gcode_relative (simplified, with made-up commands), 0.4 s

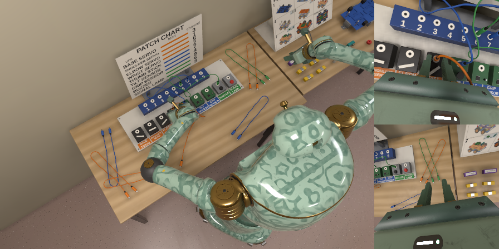R 418 -402 249, 49 5 -87, 8 -100 -1, 26. L 554 138 58, 58 0 -81, 0 -100 0, 26. Base. Camera 35 424 1412, 29 -21 -93, -55 -83 1

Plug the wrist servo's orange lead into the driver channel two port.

T2 G91 G1 X-39.3 Y9.1 Z42.0 A1.0 B0.5 C-0.5 S25.9
